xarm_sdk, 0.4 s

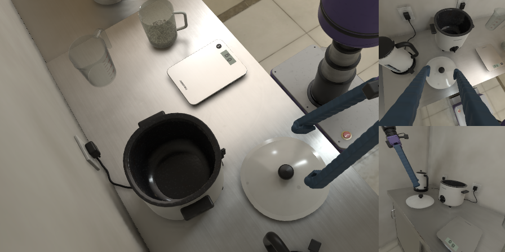R 370 -584 1083, -19 -38 -91, -90 44 0, 110. Camera 556 -914 1979, -42 13 -90, 53 84 -12
arm.set_servo_cartesian([370.4, -584.3, 1083.0, 179.8, -24.9, -115.8])
arm.set_gripper_position(494)

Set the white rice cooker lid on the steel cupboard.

arm.set_servo_cartesian([371.1, -584.4, 1085.0, 179.8, -24.8, -115.8])
